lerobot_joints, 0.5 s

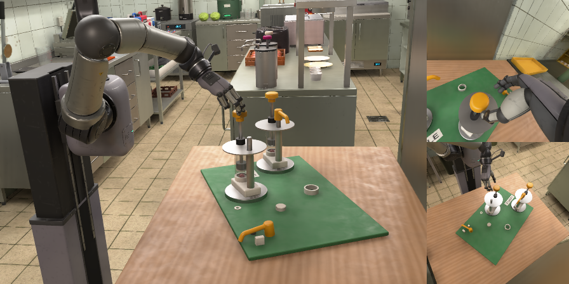R joints 154 32 58 125 94 78 -37, 440 -44 261, 35 28 -89, 62 -79 0, 52, tips 13 7 105, 20 71 105, 5 72 105, -8 34 55. Torso joints 770. Base. Camera 598 -1201 583, -17 93 -34, 98 17 -5
{"j1.pos": 154.0, "j2.pos": 31.6, "j3.pos": 58.1, "j4.pos": 125.5, "j5.pos": 93.5, "j6.pos": 77.7, "j7.pos": -36.6, "grip.pos": 64, "thumb_x.pos": 12.6, "thumb_y.pos": 7.0, "thumb_z.pos": 104.6, "index_x.pos": 20.2, "index_y.pos": 71.5, "index_z.pos": 105.4, "middle_x.pos": 5.0, "middle_y.pos": 71.7, "middle_z.pos": 105.1, "ring_x.pos": -8.5, "ring_y.pos": 33.9, "ring_z.pos": 55.4, "t1.pos": 770.4, "forward.pos": 0.0, "left.pos": 0.0, "turn_left.pos": 0.0}

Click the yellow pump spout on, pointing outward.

{"j1.pos": 149.1, "j2.pos": 38.6, "j3.pos": 44.2, "j4.pos": 125.5, "j5.pos": 86.7, "j6.pos": 79.1, "j7.pos": -38.3, "grip.pos": 55, "thumb_x.pos": 12.7, "thumb_y.pos": 10.3, "thumb_z.pos": 104.7, "index_x.pos": 19.7, "index_y.pos": 68.0, "index_z.pos": 105.4, "middle_x.pos": 4.9, "middle_y.pos": 68.0, "middle_z.pos": 105.1, "ring_x.pos": -8.5, "ring_y.pos": 33.9, "ring_z.pos": 56.0, "t1.pos": 770.4, "forward.pos": 0.0, "left.pos": 0.0, "turn_left.pos": 0.0}
